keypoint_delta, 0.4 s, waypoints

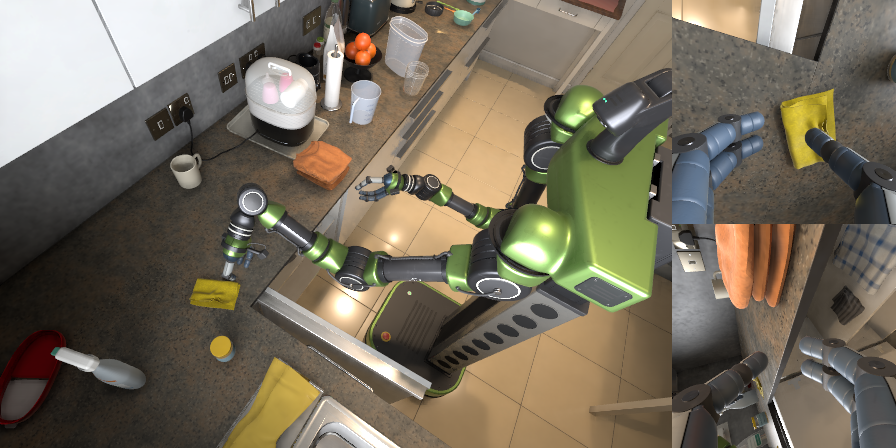R 173 944 748, -90 43 -3, 43 90 2, 28, tips 0 -23 145, 12 22 146, -12 22 147. L -202 898 408, -11 98 -15, -38 -18 -91, 36, tips 0 27 145, 12 -26 146, -12 -26 147. Base. Camera 1903, 7 84 54, 100 -9 0

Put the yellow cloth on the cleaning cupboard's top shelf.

R500500500498496499502504500t500500500i500500500 L416505465543510517508498517t500500500i500501500m500500500 B500500500
